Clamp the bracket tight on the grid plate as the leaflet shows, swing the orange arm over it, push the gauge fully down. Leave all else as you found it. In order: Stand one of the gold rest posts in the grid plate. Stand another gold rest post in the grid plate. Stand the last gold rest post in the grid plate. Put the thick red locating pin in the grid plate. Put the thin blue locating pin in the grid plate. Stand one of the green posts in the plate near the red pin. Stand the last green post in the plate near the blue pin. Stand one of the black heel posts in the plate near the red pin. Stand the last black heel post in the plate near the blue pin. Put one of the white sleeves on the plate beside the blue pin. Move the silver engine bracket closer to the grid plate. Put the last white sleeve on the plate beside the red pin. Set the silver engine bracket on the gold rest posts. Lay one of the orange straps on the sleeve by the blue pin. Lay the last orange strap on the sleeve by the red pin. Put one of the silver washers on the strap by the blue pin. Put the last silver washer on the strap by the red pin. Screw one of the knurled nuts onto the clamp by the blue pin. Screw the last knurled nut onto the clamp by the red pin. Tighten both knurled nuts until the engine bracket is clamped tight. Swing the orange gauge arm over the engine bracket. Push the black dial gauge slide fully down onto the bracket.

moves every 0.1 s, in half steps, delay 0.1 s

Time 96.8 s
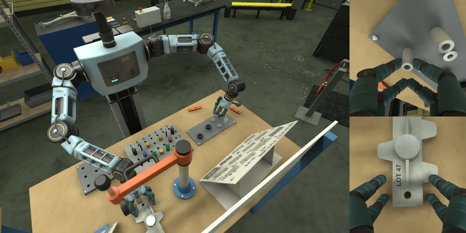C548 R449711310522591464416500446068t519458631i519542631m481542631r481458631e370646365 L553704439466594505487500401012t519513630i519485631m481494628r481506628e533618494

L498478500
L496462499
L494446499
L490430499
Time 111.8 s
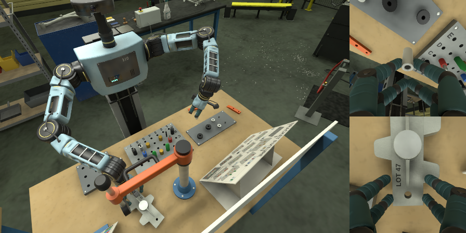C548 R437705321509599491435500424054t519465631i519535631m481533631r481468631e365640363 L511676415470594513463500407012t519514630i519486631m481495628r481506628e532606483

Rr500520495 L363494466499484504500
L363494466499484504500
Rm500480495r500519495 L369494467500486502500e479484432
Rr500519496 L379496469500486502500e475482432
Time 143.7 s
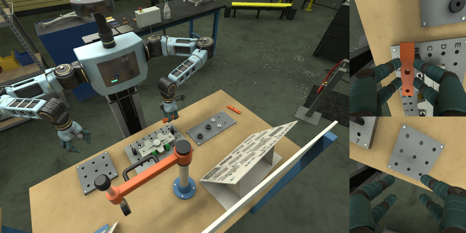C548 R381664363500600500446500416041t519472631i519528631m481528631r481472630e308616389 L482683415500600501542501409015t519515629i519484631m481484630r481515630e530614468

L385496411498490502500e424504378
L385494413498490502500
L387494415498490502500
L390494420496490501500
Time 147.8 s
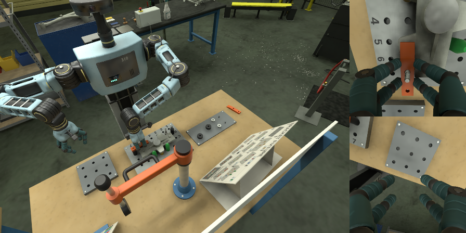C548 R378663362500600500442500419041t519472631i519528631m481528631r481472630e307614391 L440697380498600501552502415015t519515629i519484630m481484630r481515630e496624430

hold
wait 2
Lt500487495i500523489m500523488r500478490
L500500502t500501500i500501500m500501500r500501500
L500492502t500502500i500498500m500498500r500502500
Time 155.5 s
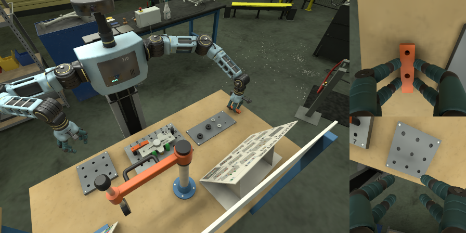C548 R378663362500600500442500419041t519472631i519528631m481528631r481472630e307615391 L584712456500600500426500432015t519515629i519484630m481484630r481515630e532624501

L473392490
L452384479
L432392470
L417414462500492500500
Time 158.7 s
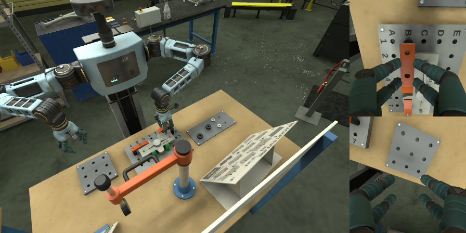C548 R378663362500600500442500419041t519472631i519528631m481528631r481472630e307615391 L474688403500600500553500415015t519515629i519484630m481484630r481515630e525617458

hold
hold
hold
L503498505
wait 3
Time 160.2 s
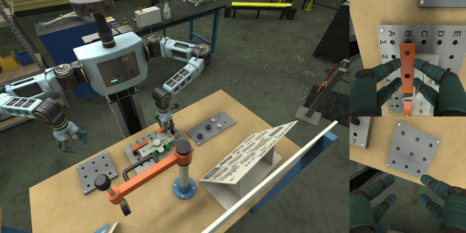C548 R378663362500600500442500419041t519472631i519528631m481528631r481472630e307615391 L475688403499600500553501415015t519515629i519484630m481484630r481515630e526618458

L500512502
L500512502
L500512502
L499512504
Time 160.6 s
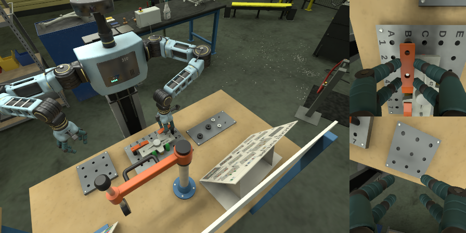C548 R378663362500600500442500419041t519472631i519528631m481528631r481472630e307615391 L475690403498600501553502415015t519515629i519484630m481484630r481515630e525619458

L499512504
L499514504
L502514502
L502514502
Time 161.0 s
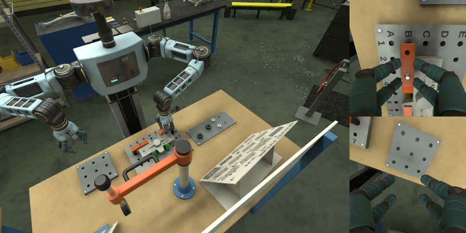C548 R378663362500600500442500419041t519472631i519528631m481528631r481472630e307615391 L475693403498600501553502415015t519515629i519484630m481484630r481515630e525620458

L500512502
L499512504
L499512504
L501512504
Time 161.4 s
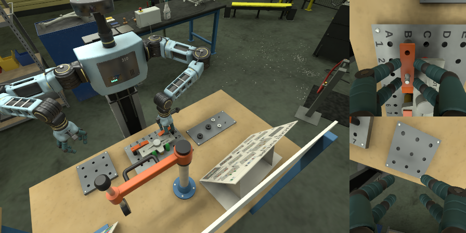C548 R378663362500600500442500419041t519472631i519528631m481528631r481472630e307615391 L475695403498600501553502415015t519515629i519484630m481484630r481515630e525621458

L500508502
L500504502
hold
hold
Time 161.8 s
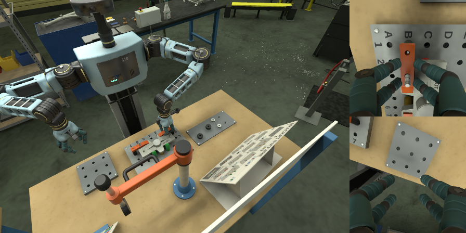C548 R378663363500600500442500419041t519472631i519528631m481528631r481472630e307615391 L475697403498600501553502415015t519515629i519484630m481484630r481515630e525622458

L500502502t500480491i500534479m500534479r500468480
L500500502t500492497i500514494m500514494r500487494
L500494502t500501500i500499500m500499500r500501500
L502486502t500503500i500497500m500497500r500503500
L504468503t500504500i500496500m500496500r500504500
L507452505
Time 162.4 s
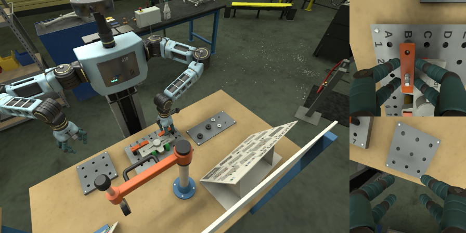C548 R378663362500600500442500419041t519472631i519528631m481528631r481472630e307615391 L475696403498600501553502415019t519517630i519481630m481482630r481517630e525621458

L525444510
L547446513500502500500t500503501i500498501m500498501r500503501
L576460517497506506500t500503501m500498501r500503501e529478569
L600478522494512513500t500503501i500498500e533490592
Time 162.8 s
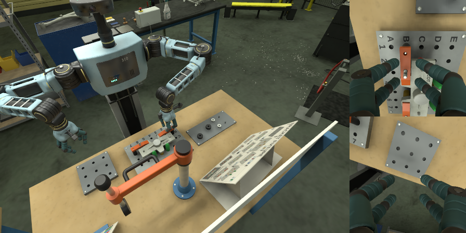C548 R378663362500600500442500419041t519472631i519528631m481528631r481472630e307615391 L478688404498600501553501415025t519520630i519479630m481479630r481520630e527618461

L619490527492514517500i500499500m500498500e531500607
L629498530492514517500i500499500e525506607
L631500533492514515500r500501500e516506597
L633500531492512515500
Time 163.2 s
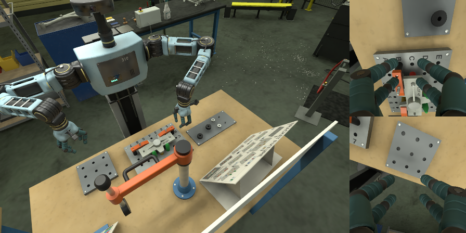C548 R378663362500600500442500419041t519472631i519528631m481528631r481472630e307615391 L496685407489599497547502412029t519523631i519477631m481477631r481522631e532617478

L631500531492512515500
L633500529492514515500
L633502531490516517500
L631508531487518520500
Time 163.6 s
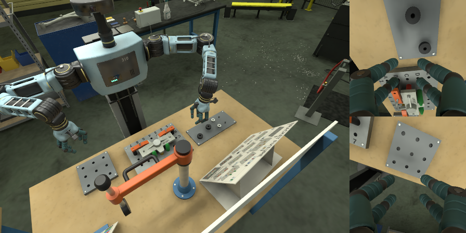C548 R378663362500600500442500419041t519472631i519528631m481528631r481472630e307615391 L521685413478597493539502408030t519523631i519477631m481476631r481523631e533618491

L625526530489516519500
L615546527492512511500
L592570521
L568584516498502500500
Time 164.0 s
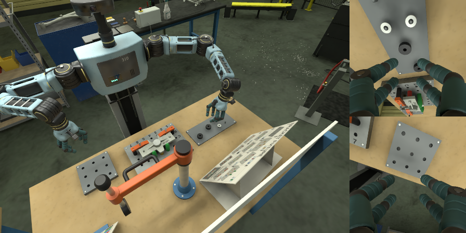C548 R378663363500600500442500419041t519472631i519528631m481528631r481472630e307615391 L540689417467594490531501405030t519523631i519477631m481476631r481523631e533621493

L541586510
L521580507
L508568503
L500552502e497512481
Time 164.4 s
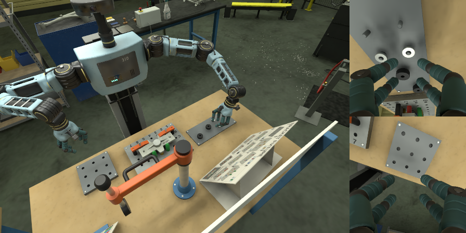C548 R378663362500600500442500419041t519472631i519528631m481528631r481472630e307615391 L550702419466594490530500405030t519523631i519477631m481476631r481523631e533626488

L498532500
L498514500
hold
hold
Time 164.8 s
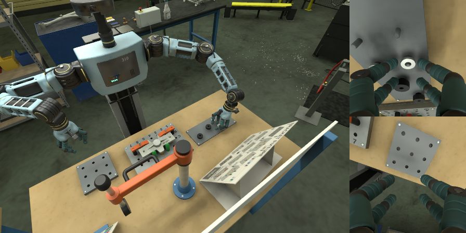C548 R378663363500600500442500419041t519472631i519528631m481528631r481472630e307615391 L550709418467594490530500405030t519523631i519477631m481476631r481523631e532628485

hold
hold
L498500502
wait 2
Lt500495500i500505500m500506500r500495500
L500498500t500499500i500502500m500502500r500499500
Lt500497499i500507498m500507498r500494498
Lt500496499i500507498m500507498r500493498
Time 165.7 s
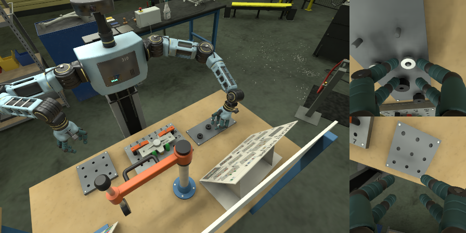C548 R378663363500600500442500419041t519472631i519528631m481528631r481472630e307615391 L550709419468594490530500405025t519520631i519479631m481479631r481521631e532628485

Li500507498m500507498r500493498
Lm500504499
Lt500499500i500503500m500501500r500499501
Lt500498500
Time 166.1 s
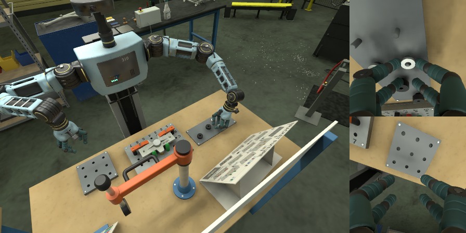C548 R378663363500600500442500419041t519472631i519528631m481528631r481472630e307615391 L550709418467594490530500405020t519519630i519482630m481485629r481515629e532628485

hold
L498498502i500504499
L498490502
L498478502
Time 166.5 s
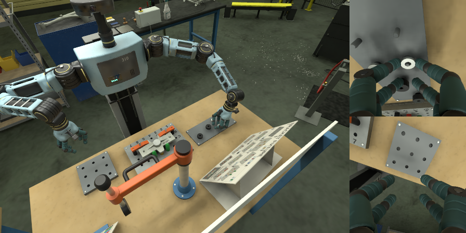C548 R378663363500600500442500419041t519472631i519528631m481528631r481472630e307615391 L550709418467594490530500405020t519519631i519482631m481485629r481515630e532628485

L498462502
L496446501
L490430499
L480416495
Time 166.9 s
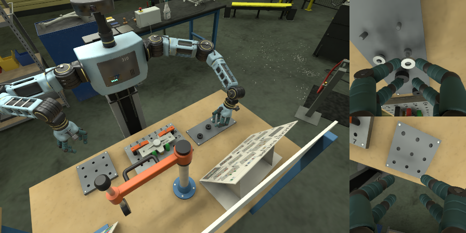C548 R378663363500600500442500419041t519472631i519528631m481528631r481472630e307615391 L550703418468594490530500405020t519519631i519482630m481485629r481515630e533626487

L459408488
L436408481t500496499i500505499m500501500r500498499
L409424473i500506499m500502500
L388444466t500495499m500503500r500497499
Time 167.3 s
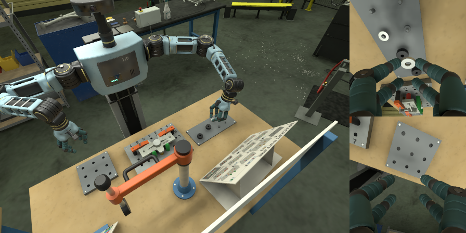C548 R378663363500600500442500419041t519472631i519528631m481528631r481472630e307615391 L543688416468594489530499405020t519518631i519482631m481485629r481515630e533621492

L374468460i500508498m500504499r500496499
L369484457t500495499i500509497
L365494457t500495498m500503499r500497499e500496460
L365496457e499494451
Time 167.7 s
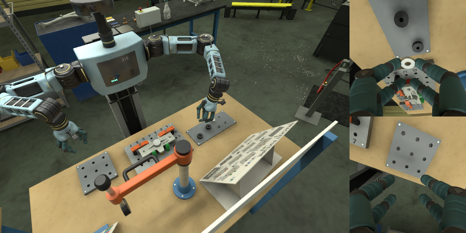C548 R378663363500600500442500419041t519472631i519528631m481528631r481472630e307615391 L525683410468594490530500405019t519518631i519483631m481489629r481511629e533619491

L365496457
L364498459
L365498457
L364498459
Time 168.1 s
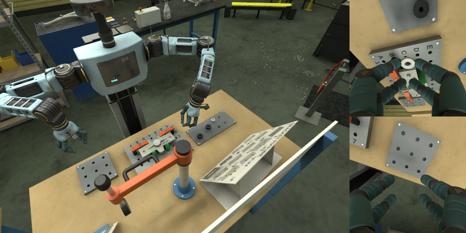C548 R378663362500600500442500419041t519472631i519528631m481528631r481472630e307615391 L500682401468594490530500405019t519518630i519483631m481490628r481510628e533618482

L366498459
L364498459e472496409
L367498457
L365496457
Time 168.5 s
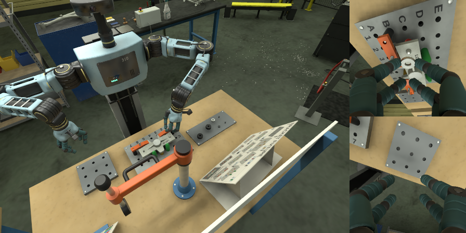C548 R378663362500600500442500419041t519472631i519528631m481528631r481472630e307615391 L477682394468594490530500405019t519518630i519483631m481490628r481510628e530618469

L366498459
L366498459
L372498462
L380500463
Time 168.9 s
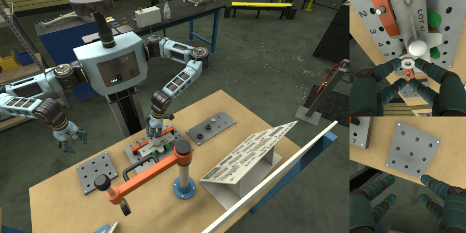C548 R378663362500600500442500419041t519472631i519528631m481528631r481472630e307615391 L458682387468594490530500405019t519518630i519483631m481490628r481510628e522618452

L397508469
L419518476
L448528484
L471534492
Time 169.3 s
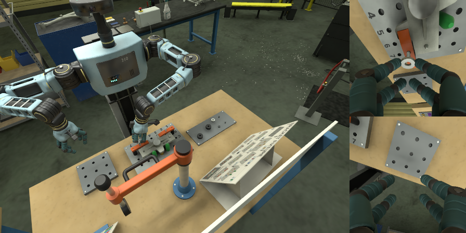C548 R378663362500600500442500419041t519472631i519528631m481528631r481472630e307615391 L440683381468594490530500405019t519518630i519483631m481490628r481510628e511619440

L488528498
Lt500496499i500508497m500499500r500501500
Lt500497500i500506498m500497501r500503501
hold
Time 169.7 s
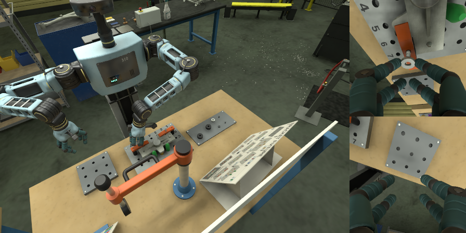C548 R378663362500600500442500419041t519472631i519528631m481528631r481472630e307615390 L436688380468594490530500405019t519518630i519483631m481490628r481510628e508622437

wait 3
L501498504
hold
hold
L502498502
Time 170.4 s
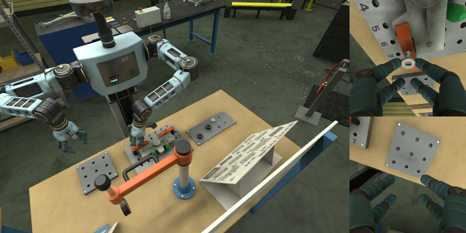C548 R378663362500600500442500419041t519472631i519528631m481528631r481472630e307615391 L436688380468594490530500405019t519518631i519483631m481488629r481513629e508622438

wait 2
L501500504498500502500
L503500505497500504500
L505502505
L504506503
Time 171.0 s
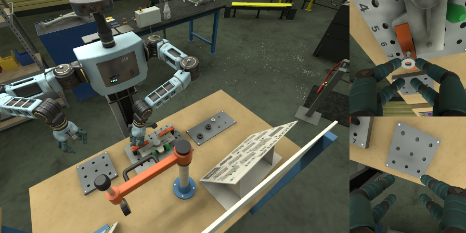C548 R378663362500600500442500419041t519472631i519528631m481528631r481472630e307615391 L436688380467594489530500405019t519518631i519483631m481488629r481513629e509622438

L502512502
L500514502
L499514504
L501512504498500500500
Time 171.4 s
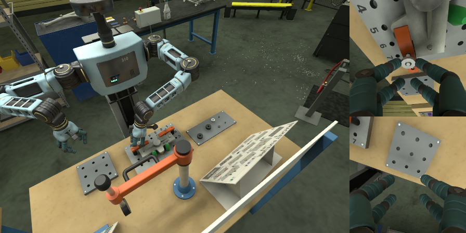C548 R378663362500600500442500419041t519472631i519528631m481528631r481472630e307615391 L437689380466593489530500405019t519518631i519483631m481488629r481513629e509623438

L501514504
L501514504
L500514502
L500512502
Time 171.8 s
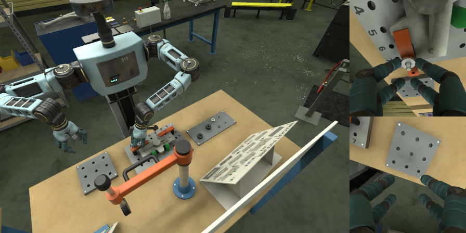C548 R378663362500600500442500419041t519472631i519528631m481528631r481472630e307615391 L437692380466593488530499405019t519518631i519483631m481488629r481513629e509624439

L500510502
hold
hold
hold
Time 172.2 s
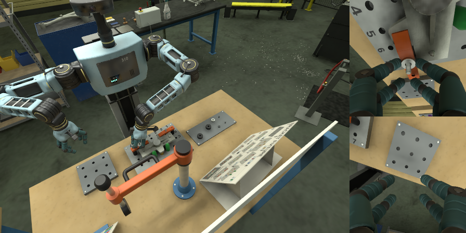C548 R378663362500600500442500419041t519472631i519528631m481528631r481472630e307615391 L437694380466593488530499405019t519518631i519483631m481488629r481513629e509625438

L502500502t500498499i500503499
L502496502t500499500i500501500
L502490502t500502500i500498500m500498500r500502500
L501480504t500504500i500496500m500496500r500504500
L503464505t500506500i500494500m500492501r500507501e504478501
L511452508t500504500m500492501r500508501e513468508
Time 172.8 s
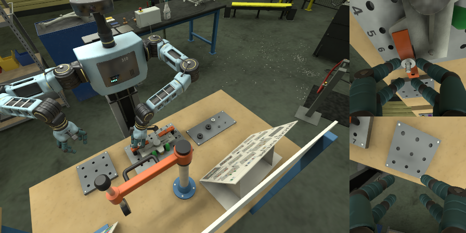C548 R378663362500600500442500419041t519472631i519528631m481528631r481472630e307615391 L437692380466593488530499405023t519520631i519481631m481486629r481514629e509624439

L530448518500502500500t500502500i500497500m500493501r500507501e527468522
L554452530m500495501r500505501
L583468542502504500500t500499500
L604482551502506500500r500502501
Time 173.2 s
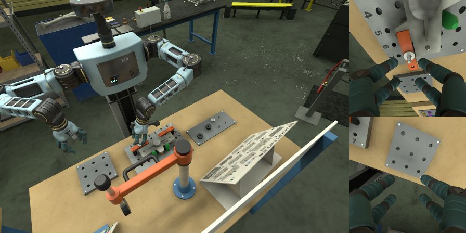C548 R378663362500600500442500419041t519472631i519528631m481528631r481472630e307615391 L441685382466593488530499405031t519524631i519477631m481479630r481521630e513619442

L617494559502508500500
L624498562
L626500564502506500500
L626502564502506498500
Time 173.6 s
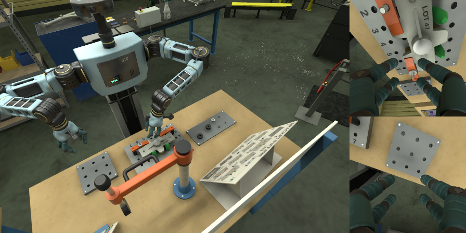C548 R378663362500600500442500419041t519472631i519528631m481528631r481472630e307615391 L457682389466593489527499404030t519523631i519477631m481477631r481523631e525619456

L626502564502508498500
L626502564502508498500e528494599
L628500563502508498500
L628500565
